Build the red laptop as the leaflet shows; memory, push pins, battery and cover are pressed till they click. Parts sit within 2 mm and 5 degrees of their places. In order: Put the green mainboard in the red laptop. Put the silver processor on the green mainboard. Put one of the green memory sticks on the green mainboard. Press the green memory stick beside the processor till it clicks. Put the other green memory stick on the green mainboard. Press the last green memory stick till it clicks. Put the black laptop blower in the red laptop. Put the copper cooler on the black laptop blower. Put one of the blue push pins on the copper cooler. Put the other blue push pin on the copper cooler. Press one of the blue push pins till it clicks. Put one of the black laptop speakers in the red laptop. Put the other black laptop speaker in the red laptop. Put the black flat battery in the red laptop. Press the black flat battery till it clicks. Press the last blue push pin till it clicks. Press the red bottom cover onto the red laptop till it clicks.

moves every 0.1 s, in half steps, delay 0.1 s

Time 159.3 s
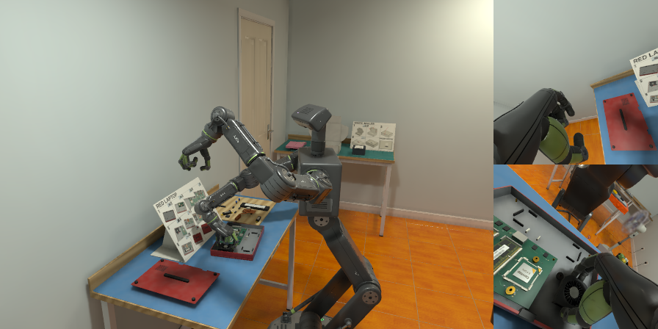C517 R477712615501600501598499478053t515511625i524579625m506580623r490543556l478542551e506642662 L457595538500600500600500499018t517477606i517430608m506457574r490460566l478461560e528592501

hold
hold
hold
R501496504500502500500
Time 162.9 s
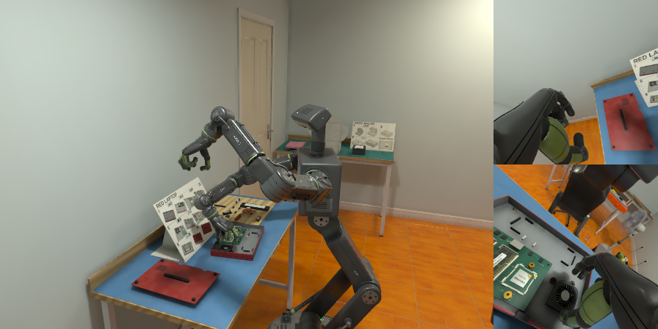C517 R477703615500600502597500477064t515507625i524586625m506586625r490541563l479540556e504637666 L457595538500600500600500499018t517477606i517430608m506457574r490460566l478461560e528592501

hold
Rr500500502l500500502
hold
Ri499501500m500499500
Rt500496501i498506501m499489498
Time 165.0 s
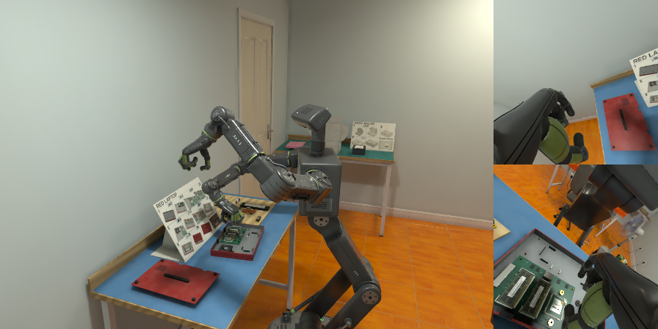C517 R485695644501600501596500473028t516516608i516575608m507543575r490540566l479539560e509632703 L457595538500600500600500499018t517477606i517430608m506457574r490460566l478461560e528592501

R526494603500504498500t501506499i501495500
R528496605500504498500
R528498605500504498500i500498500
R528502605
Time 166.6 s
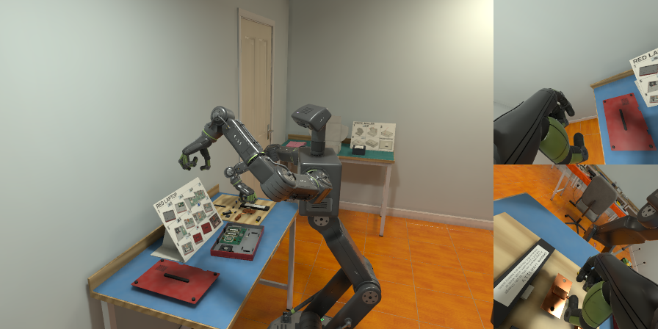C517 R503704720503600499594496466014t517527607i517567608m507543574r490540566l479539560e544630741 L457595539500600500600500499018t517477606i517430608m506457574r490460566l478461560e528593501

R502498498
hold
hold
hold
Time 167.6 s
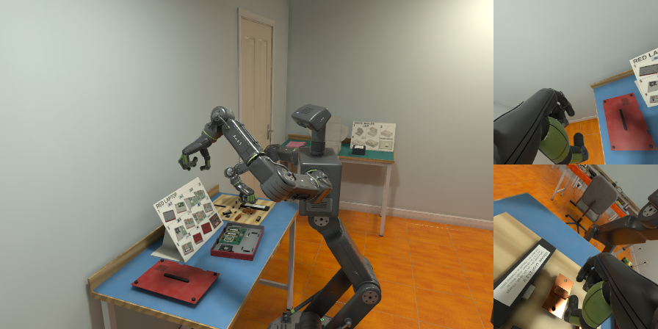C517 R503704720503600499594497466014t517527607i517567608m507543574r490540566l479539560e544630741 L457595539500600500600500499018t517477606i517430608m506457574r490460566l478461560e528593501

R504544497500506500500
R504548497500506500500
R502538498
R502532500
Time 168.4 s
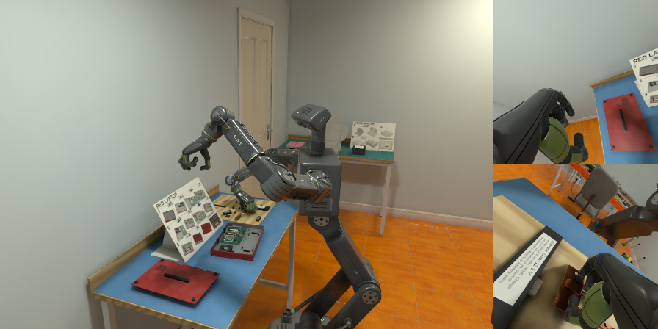C517 R503716719503600499593497462013t517527606i517567607m507543574r490540566l479539560e542636739 L457595538500600500600500499018t517477606i517430608m506457574r490460566l478461560e528593501

hold
Rt501504501i501496501
R502502500
Ri500495501
Rt500503500i500495500
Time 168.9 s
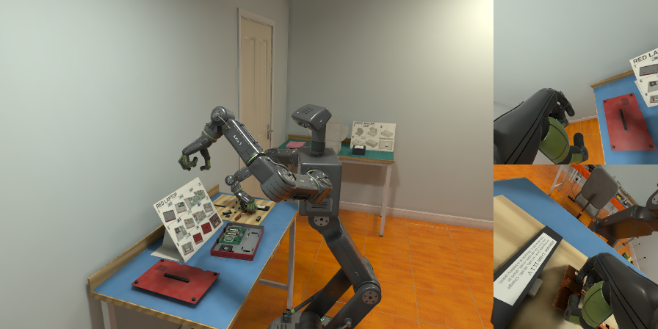C517 R503716719503600499593497462009t518530606i518564608m507543574r490540566l479539560e541636739 L457595538500600500600500499018t517477606i517430608m506457574r490460566l478461560e528593501

Ri500495500
R504504499t500502500i500499500
R502506500t500502500i500501500
Rt501503499i501496498r500500499
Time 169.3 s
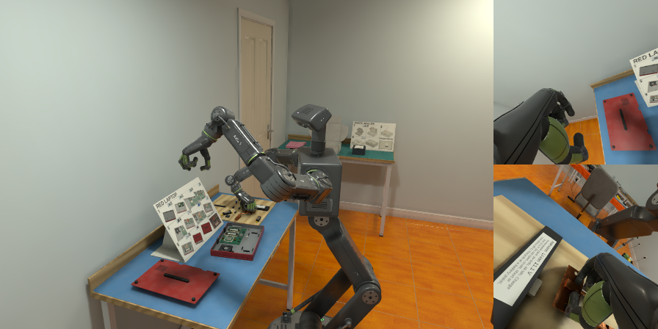C517 R503717719503600499593497462005t518533605i518561607m507543574r490540566l479539560e541636739 L457595538500600500600500499018t517477606i517430608m506457574r490460566l478461560e528593501

Rt502512494i503486493m500500497r500500497l500500498
Rt503520488i505478486l501500497
Rt503523486i505476484m500500497r500500497
Rt502524486i504476484m500500497r500500497l501501497
Rm500500497r500500497
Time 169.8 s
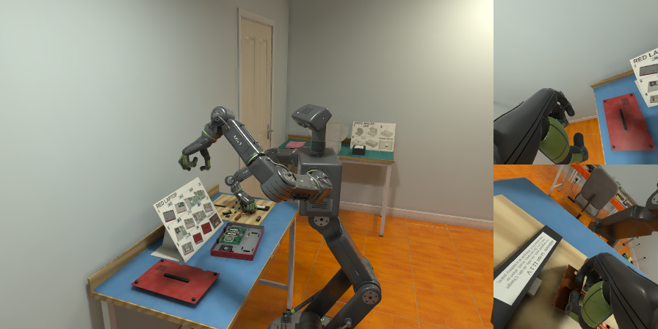C517 R503717719503600499593497462004t518533605i519560607m507543571r490540563l479539557e541636738 L457595538500600500600500499018t517477606i517430608m506457574r490460566l478461560e528593501

R502504500t503524485m500500497r500500497l500500498
R502498500m500500497r500500497l500500498
R502490500
R502482500i506476482m500500497r500501497l500501498
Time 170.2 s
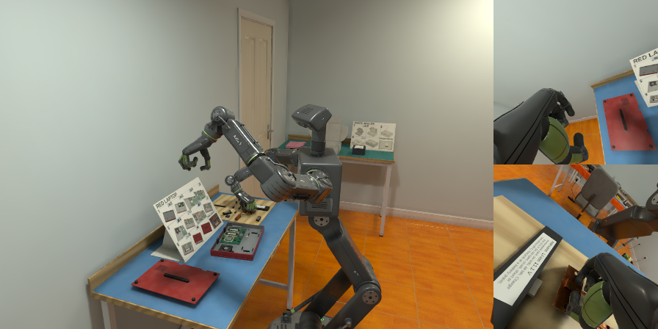C517 R503716719503600499593497462003t518534606i518560608m507543568r491540560l479540554e541636739 L457595538500600500600500499018t517477606i517430608m506457574r490460566l478461560e528593501

R502476500
R502470500
R502468500t503524482m500501498r499501499l500501498
R502480500
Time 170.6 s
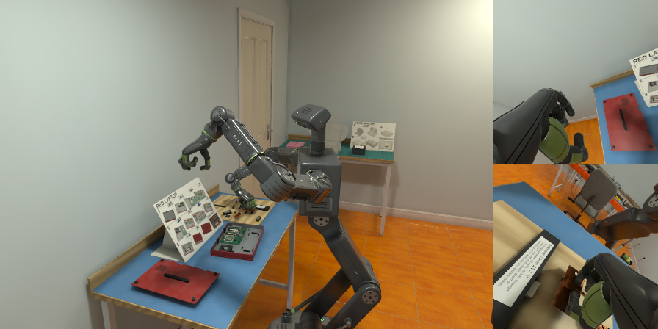C517 R503712719503600499593497462003t518533607i518560608m507543565r491541557l479541552e543634740 L457595539500600500600500499018t517477606i517430608m506457574r490460566l478461560e528593501

R502492500
Rt503524483m500501499r500502499
hold
R502494498
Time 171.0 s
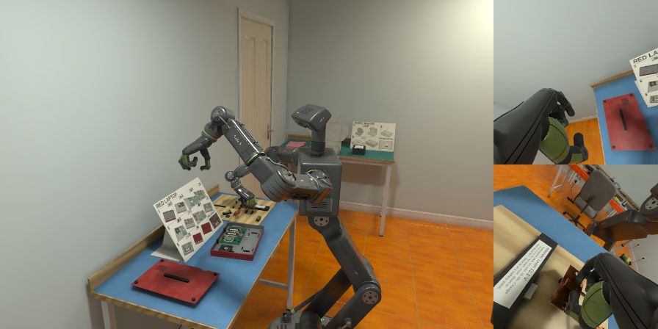C517 R503710719503600499593497462004t519534607i518560608m507545563r490542556l478542551e543633740 L457595539500600500600500499018t517477606i517430608m506457574r490460566l478461560e528593501

R499478490
R494460475
R486454447500498500500
R478456420500496500500e465486481
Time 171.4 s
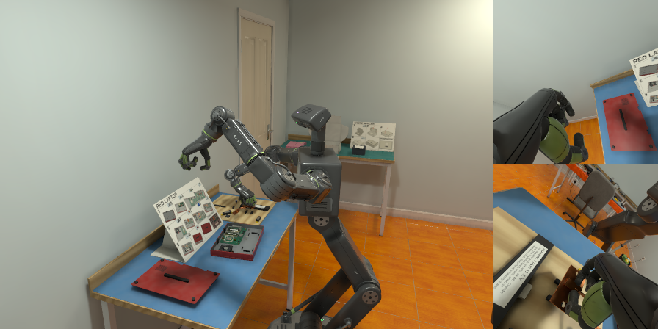C517 R503706717503600499593497462004t519534607i518560608m507545563r490543556l478542551e543631740 L457595539500600500600500499018t517477606i517430608m506457574r490460566l478461560e528593501

R473466401500494500500e449490469
R470474395500494500500
R470482393498494500500
R470488393498494500500
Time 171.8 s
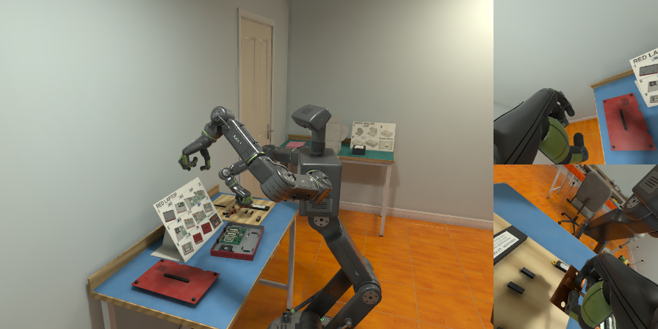C517 R497699698503600500594497466004t519534607i518560608m507545563r490543556l478542551e533630734 L457595539500600500600500499018t517477606i517430608m506457574r490460566l478461560e528593501

R472492395500494500500
R472496395500494500500
R472500393498494502500
R472502393498494502500
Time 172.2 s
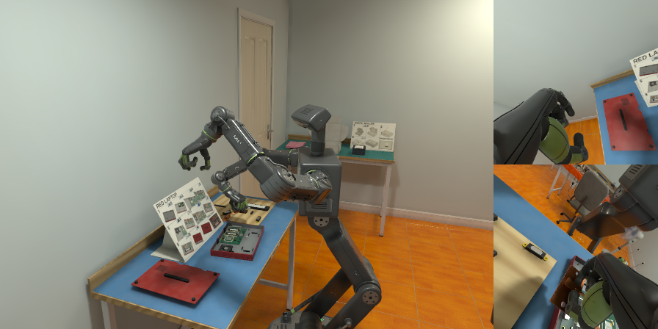C517 R490697675504600500595496470004t519534607i518560608m507545563r490543556l478542551e521632722 L457595538500600500600500499018t517477606i517430608m506457574r490460566l478461560e528593501

R470506395498494500500
R470512397498494500500
R473518403500494502500
R477522412500494502500t501524482i506476481
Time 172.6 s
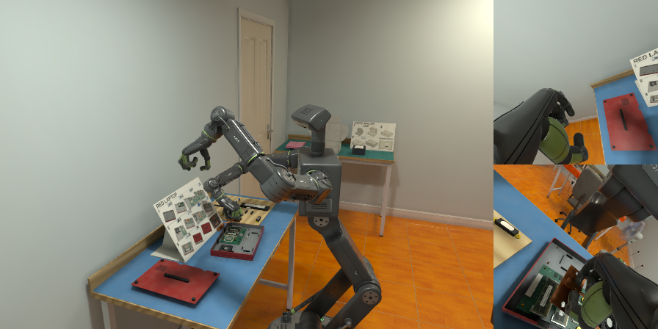C517 R483699652504600499597496475004t519534607i518560608m507545563r490543556l478542551e510635703 L457595538500600500600500499018t517477606i517430608m506457574r490460566l478461560e528593501

R484524434
R489522455498498502500
R495512481
hold
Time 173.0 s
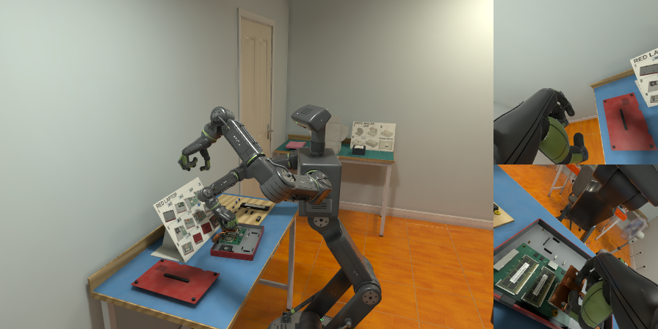C517 R479705636504600500597496478004t519534607i518560608m507545563r490543556l478542551e505639685 L457595538500600500600500499018t517477606i517430608m506457574r490460566l478461560e528593501

R503498504
R502498502
R502500502
R500508502500496502500
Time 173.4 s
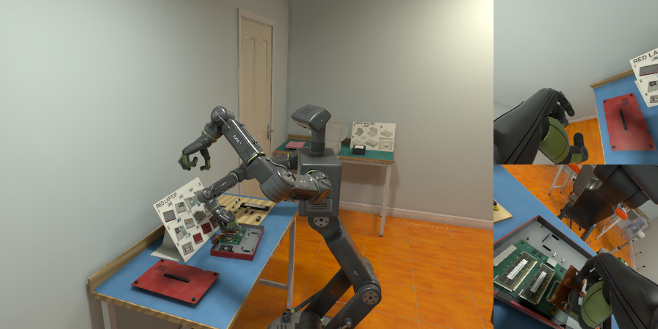C517 R479705636503600499597497478004t519534607i518560608m507545563r490543556l478542551e505639685 L457595538500600500600500499018t517477606i517430608m506457574r490460566l478461560e528593501

R501518504503492504500
R501524504503490504500
R503526504501488504500
R501524504501490506500
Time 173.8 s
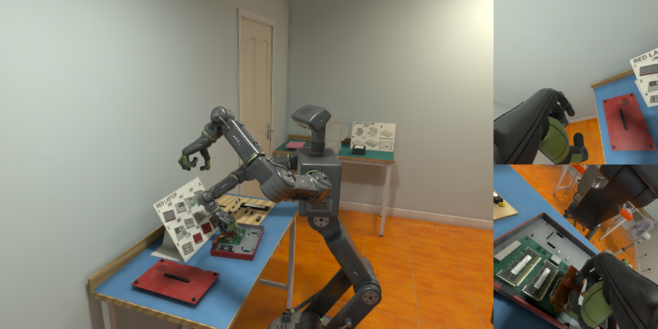C517 R478709636501600501599499483004t519534607i518560608m507545563r490543556l478542551e505641683 L457595538500600500600500499018t517477606i517430608m506457574r490460566l478461560e528593501

R501520504503492504500
R502512502
R504502501500498502500
hold
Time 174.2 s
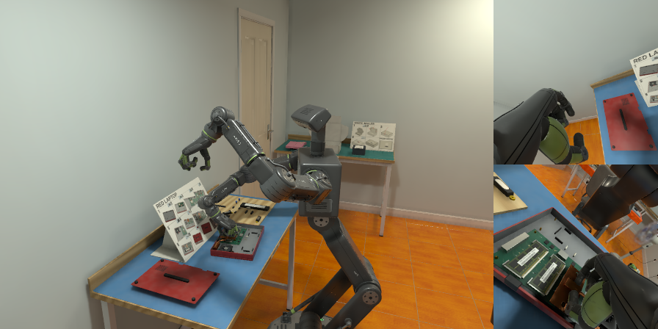C517 R478714636499600502599501488004t519534607i518560608m507545563r490543556l478542551e506642681 L457595538500600500600500499018t517477606i517430608m506457574r490460566l478461560e528593501

hold
Rt500524483
hold
hold
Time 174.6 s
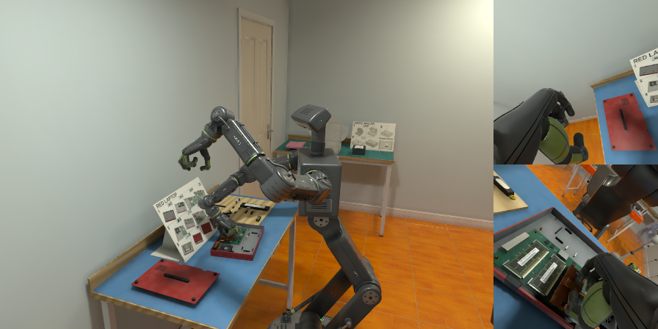C517 R478713637499600502599502488004t519534607i518560608m507545563r490543556l478542551e506642682 L457595538500600500600500499018t517477606i517430608m506457574r490460566l478461560e528593501

hold
hold
R502498502500504500500
R504498499500506500500
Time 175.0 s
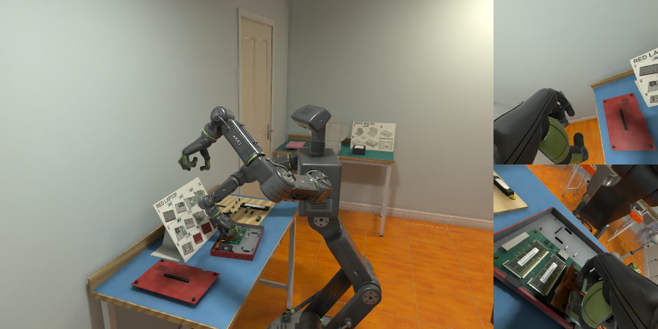C517 R478713636499600502599502488004t518534607i518560608m507545563r490543556l478542551e506642682 L457595538500600500600500499018t517477606i517430608m506457574r490460566l478461560e528593501

R504498499500506500500
R504498499500506500500
hold
hold
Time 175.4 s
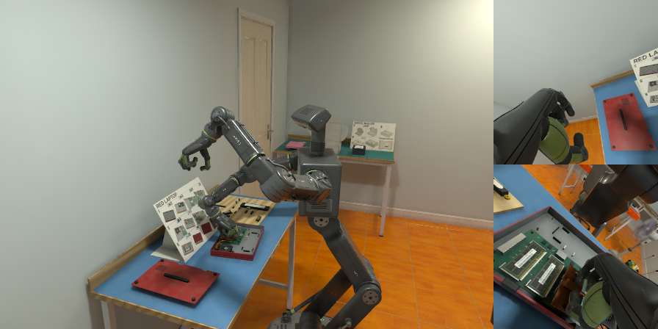C517 R478714636499600503599501484004t518534607i518560608m507545563r490543556l478542551e506642682 L457595538500600500600500499018t517477606i517430608m506457574r490460566l478461560e528593501

hold
R500498502498506500500
R501498504496508499500
hold
R503496504498502500500
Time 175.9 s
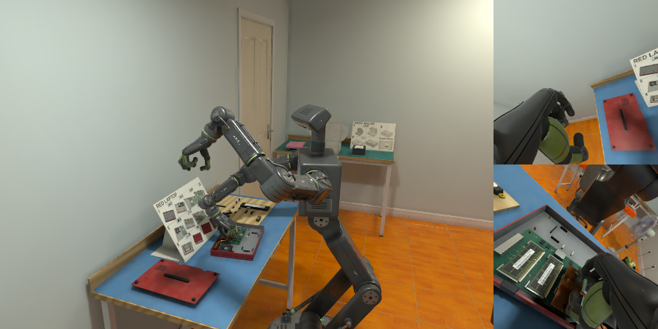C517 R478714636500600501598500480004t518534607i518560608m507545563r490543556l478542551e506643683 L457595538500600500600500499018t517477606i517430608m506457574r490460566l478461560e528593501

R502496502
hold
hold
R502500500
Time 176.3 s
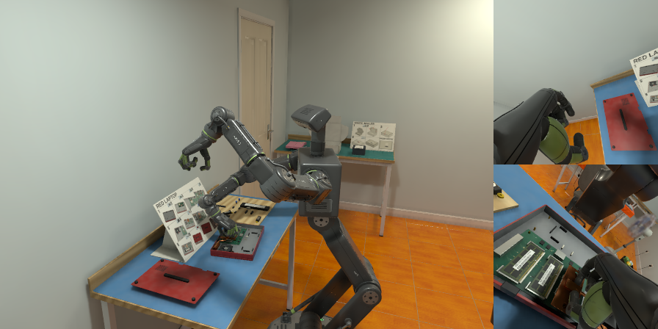C517 R478713636500600501598500479004t518534607i518560608m507545563r490543556l478542551e506642684 L457595538500600500600500499018t517477606i517430608m506457574r490460566l478461560e528593501

R504502499
R504504499500502498500
R504502499
R504502499498500500500
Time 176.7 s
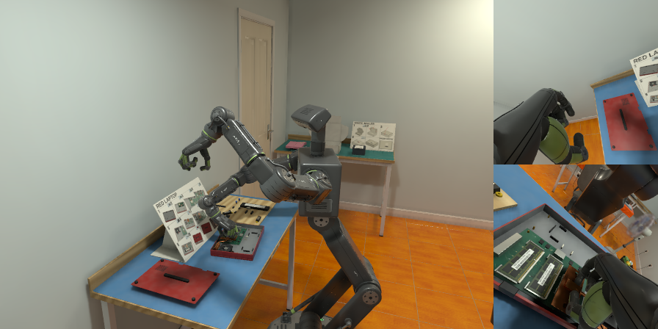C517 R478715636501600501598499479004t518534607i518560608m507545563r490543556l478542551e506643683 L457595538500600500600500499018t517477606i517430608m506457574r490460566l478461560e528593501

R504502499
R502504502
R501504504
R503504504
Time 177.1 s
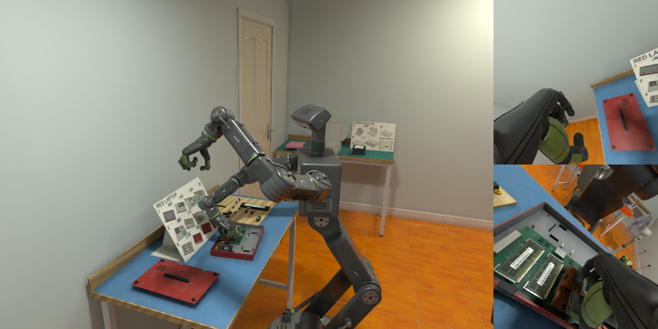C517 R479715635501600500598499479004t518534607i518560608m507545563r490543556l478542551e506644683 L457595538500600500600500499018t517477606i517430608m506457574r490460566l478461560e528593501

hold
hold
Rt500519487i504480486
Rt500507496i502492496
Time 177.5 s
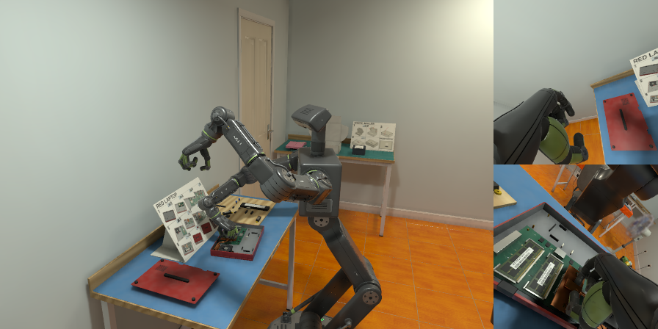C517 R479715635501600500598499479004t518534607i518560608m507545563r490543556l478542551e506644682 L457595538500600500600500499018t517477606i517430608m506457574r490460566l478461560e528593501

Rt500499500i500501500
Rt500496500i499503500
Rt500494500i499505500
Rt500492502i499508500m500499505r500498504l500499504
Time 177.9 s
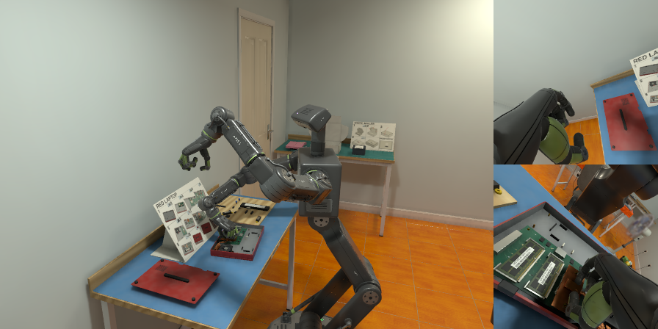C517 R479716636501600500598499479008t518530607i518562608m507545563r490543556l478542551e506644683 L457595538500600500600500499018t517477606i517430608m506457574r490460566l478461560e528593501

R502500502t500496500i499508500m500498507l500499503
Rm500499508r500498507l501498506
Rt499499499i499504500m500500506r500500504l500500503
Rm500500504r500500504l500500503
